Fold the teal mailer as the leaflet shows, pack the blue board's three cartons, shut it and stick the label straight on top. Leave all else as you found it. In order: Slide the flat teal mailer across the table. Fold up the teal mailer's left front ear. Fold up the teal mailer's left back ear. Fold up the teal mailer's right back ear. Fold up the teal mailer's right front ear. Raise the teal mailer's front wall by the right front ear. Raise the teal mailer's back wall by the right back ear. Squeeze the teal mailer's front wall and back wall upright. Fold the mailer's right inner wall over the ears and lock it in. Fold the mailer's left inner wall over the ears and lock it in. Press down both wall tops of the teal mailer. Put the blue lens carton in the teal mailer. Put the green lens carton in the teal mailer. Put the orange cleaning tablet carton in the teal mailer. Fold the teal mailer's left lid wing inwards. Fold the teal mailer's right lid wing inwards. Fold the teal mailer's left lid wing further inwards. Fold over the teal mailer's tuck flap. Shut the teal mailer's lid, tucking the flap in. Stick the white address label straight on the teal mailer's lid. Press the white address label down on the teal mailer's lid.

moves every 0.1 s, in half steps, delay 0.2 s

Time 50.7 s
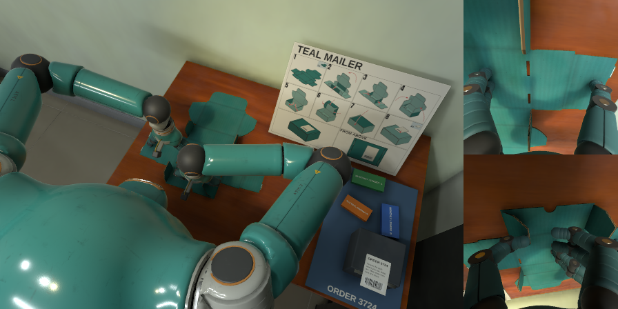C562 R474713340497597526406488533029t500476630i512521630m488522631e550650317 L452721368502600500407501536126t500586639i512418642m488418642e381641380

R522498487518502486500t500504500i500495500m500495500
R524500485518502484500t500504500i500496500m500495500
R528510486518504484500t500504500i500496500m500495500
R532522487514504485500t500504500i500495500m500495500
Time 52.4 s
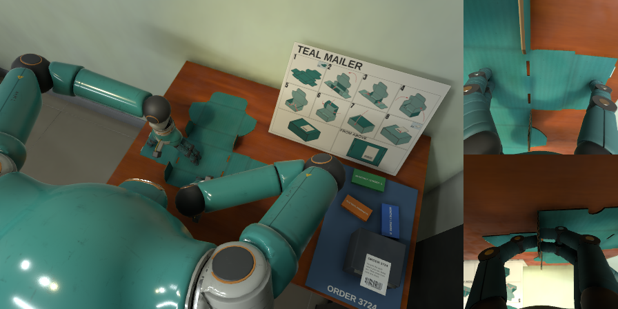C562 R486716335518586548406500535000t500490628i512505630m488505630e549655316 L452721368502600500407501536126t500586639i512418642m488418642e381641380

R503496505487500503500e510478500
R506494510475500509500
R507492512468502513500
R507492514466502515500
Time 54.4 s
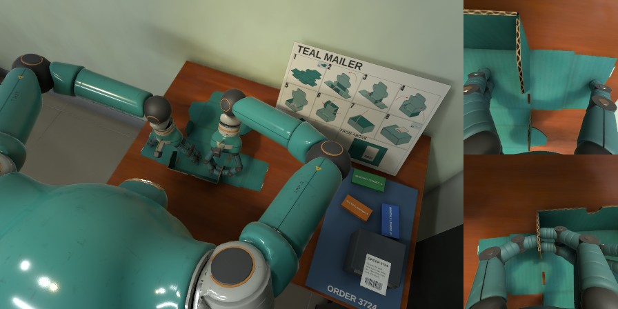C562 R490714345479581445406500535000t500490629i512505631m488505630e546649321 L452721368501600500406501535126t500586639i512417641m488417641e381641380

R505512513466500513500
R504512511471500510500i500487490
R503510507482500506500
hold
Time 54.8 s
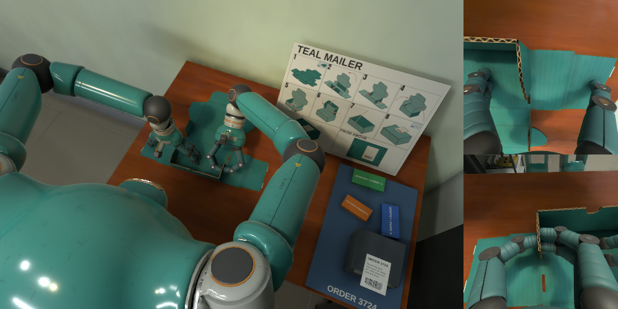C562 R490715347472562427406499535000t500490629i512505631m488505630e534655325 L452721368501600500406501535126t500586639i512417641m488417641e381641380

hold
R500504500503500497500t500511493i500490493m500490494
R500502498507500496500t500504498i500496498m500496498
R499500498510500494500t500499500i500501500m500501500
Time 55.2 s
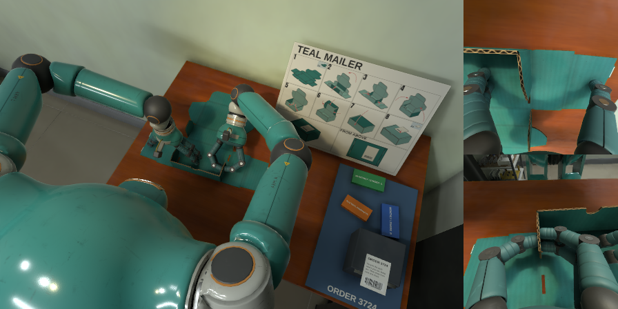C562 R490715347471558424406499535000t500490629i512505630m488505630e533655326 L452721368501600500406501535126t500586639i512417641m488417641e381641380

R499500498510500494500t500498500i500502500m500502500
R499500496512500494500t500497500i500504500m500503500
R501500496512500494500t500496500i500504500m500504500
R500500498509500496500t500488500i500514500m500514500
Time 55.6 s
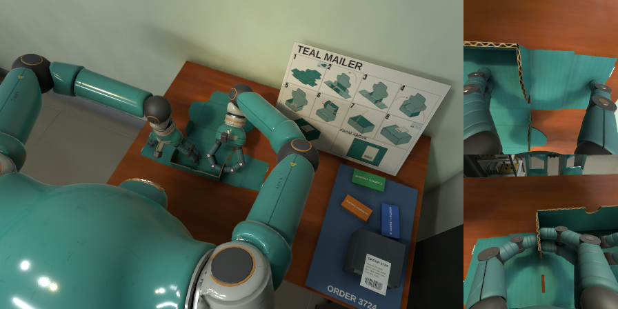C562 R490715347473565429406500535002t500488630i512506631m488507631e538654324 L452721368501600500406501535126t500586639i512417641m488417641e381641380

R501498502509500496500t500489501i500514500m500514500
R508498520512500494500t500493501
R517498543513500495500t500498500e493478515
R523500561513500495500
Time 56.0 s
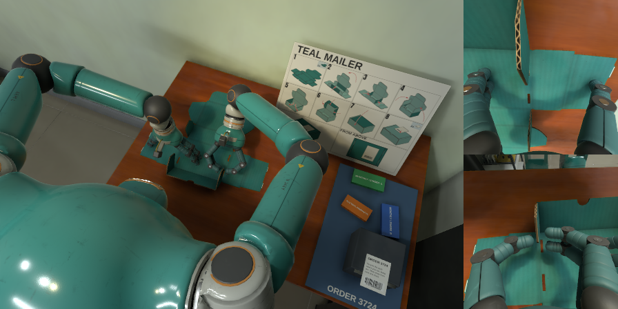C562 R490715347475571434406500535024t500478630i512519631m488519631e541652323 L452721368501600500406501535126t500586639i512417641m488417641e381641380

R529502570516500493500t500500499
R533504579514500493500
R534508586512500494500
R528510574509500496500
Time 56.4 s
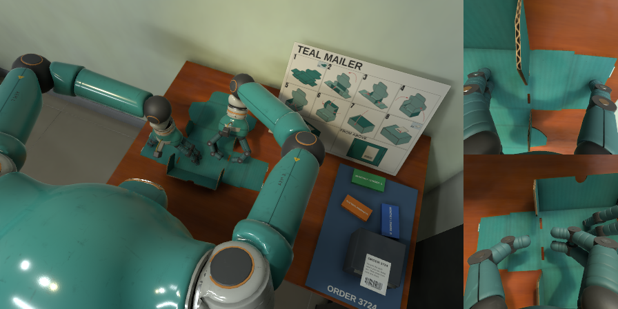C562 R496715360478579443407500536028t500477630i512522631m488522631e534648328 L452721368501600500406501535126t500586639i512417641m488417641e381641380

R523508559507498497500
R515506534
R505502513502500499500
hold
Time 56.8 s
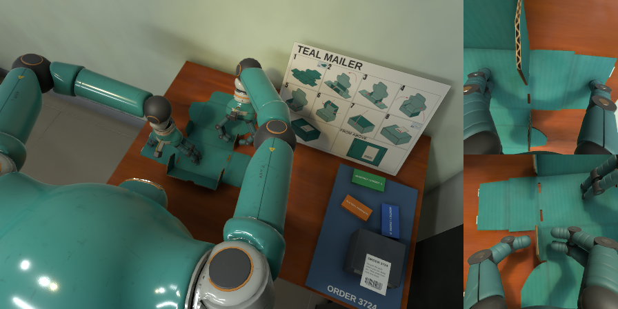C562 R501716375480582447406500535028t500477629i512522631m488522631e517647334 L452721368501600500406501535126t500586639i512417641m488417641e381641380

hold
hold
hold
R500502500
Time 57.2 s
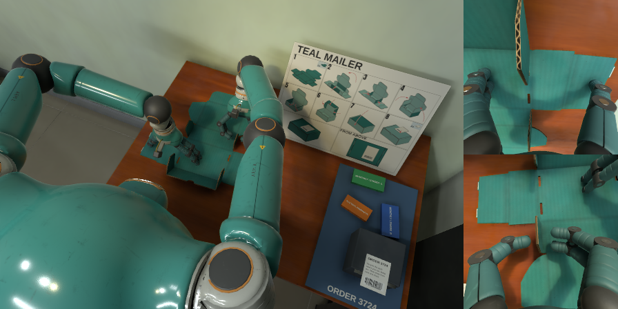C562 R501716375480583448407500536028t500477629i512522631m488522631e517647334 L452721368501600500406501535126t500586639i512417641m488417641e381641380

R500504500
hold
hold
hold
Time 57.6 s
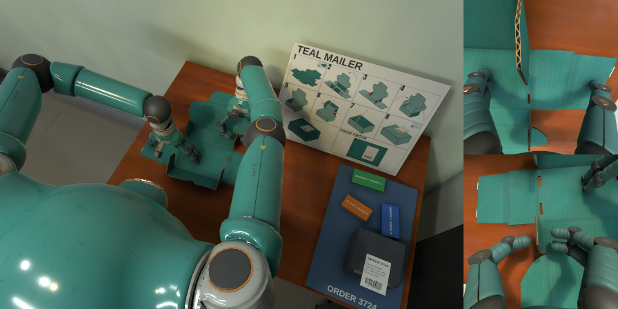C562 R501717375480583448407500536028t500477629i512522631m488522631e517647334 L452721368501600500406501535126t500586639i512417641m488417641e381641380

Rt500505500i500495500m500495500
hold
Rt500505500i500495500m500495500
Rt500503500i500495500m500495500
Rt500502500i500495500m500495500
Rt500502500i500495500m500495500
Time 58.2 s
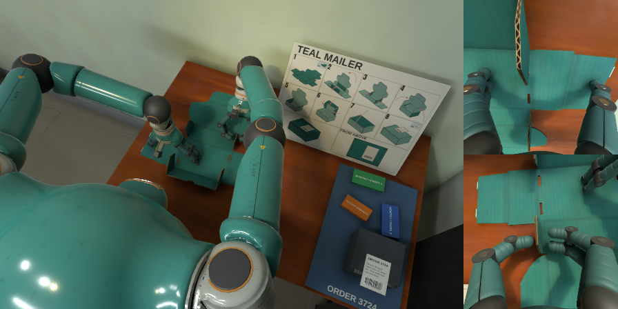C562 R501717375480583448407500536019t500482629i512517631m488517631e517647334 L452721368501600500406501535126t500586639i512417641m488417641e381641380

Rt500503500i500495500m500495500
Rt500504500i500495500m500495500
Rt500504500i500495500m500495500
Rt500504500i500495500m500495500
